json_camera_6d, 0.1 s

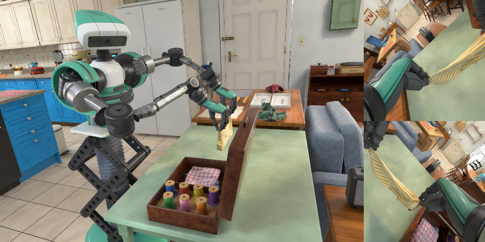R 162 27 1092, 12 95 29, 99 -9 -13, 0, tips 15 40 125, 22 52 126, 5 51 125, -13 47 122, -28 48 109. L 239 -41 1281, 13 95 30, -87 -3 49, 0, tips 13 -40 125, 22 -50 126, 3 -48 126, -13 -47 122, -28 -49 109. Base. Camera 564, -9 -94 -32
{"right": {"position": [0.162, 0.027, 1.092], "rotation": [0.101, -0.305, 0.947, 0.987, -0.086, -0.133], "gripper": 0.000, "thumb": [0.015, 0.040, 0.125], "index": [0.022, 0.052, 0.126], "middle": [0.005, 0.051, 0.125], "ring": [-0.013, 0.047, 0.122], "little": [-0.028, 0.048, 0.109]}, "left": {"position": [0.239, -0.041, 1.281], "rotation": [-0.471, 0.324, -0.820, -0.872, -0.034, 0.488], "gripper": 0.000, "thumb": [0.013, -0.040, 0.125], "index": [0.022, -0.050, 0.126], "middle": [0.003, -0.048, 0.126], "ring": [-0.013, -0.047, 0.122], "little": [-0.028, -0.049, 0.109]}, "base": [0.000, 0.000, 0.000]}

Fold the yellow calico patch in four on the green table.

{"right": {"position": [0.134, 0.025, 1.103], "rotation": [0.108, -0.318, 0.942, 0.992, -0.034, -0.125], "gripper": 0.000, "thumb": [0.016, 0.054, 0.121], "index": [0.021, 0.042, 0.123], "middle": [0.005, 0.047, 0.124], "ring": [-0.013, 0.047, 0.122], "little": [-0.028, 0.049, 0.109]}, "left": {"position": [0.211, -0.042, 1.292], "rotation": [-0.472, 0.316, -0.823, -0.879, -0.092, 0.468], "gripper": 0.000, "thumb": [0.016, -0.054, 0.121], "index": [0.020, -0.043, 0.123], "middle": [0.004, -0.044, 0.124], "ring": [-0.013, -0.047, 0.122], "little": [-0.028, -0.049, 0.109]}, "base": [0.000, 0.000, 0.000]}
